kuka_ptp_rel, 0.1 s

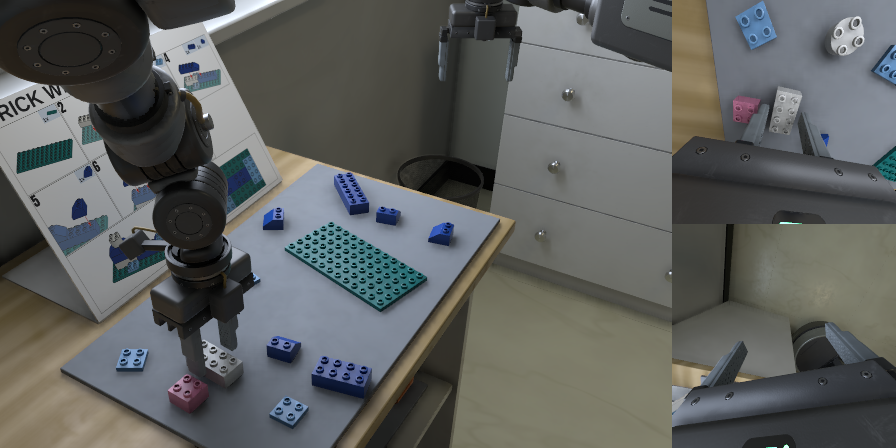R joints 35 -4 -3 67 -6 -102 46, 619 -204 126, -1 0 -100, -59 -81 0, 110. L joints 67 64 -122 99 -38 -16 -42, 339 480 37, 0 -1 -100, 33 -95 0, 42. Torso joints 866. Base. Camera -245 713 637, 68 -47 -56, -57 -82 0

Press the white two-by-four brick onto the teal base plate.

R: PTP_REL {A1 -0.02, A2 0.00, A3 -0.01, A4 0.07, A5 0.00, A6 -0.03, A7 0.01}
L: PTP_REL {A1 -0.29, A2 -0.23, A3 0.01, A4 -0.51, A5 0.30, A6 0.19, A7 -0.17}
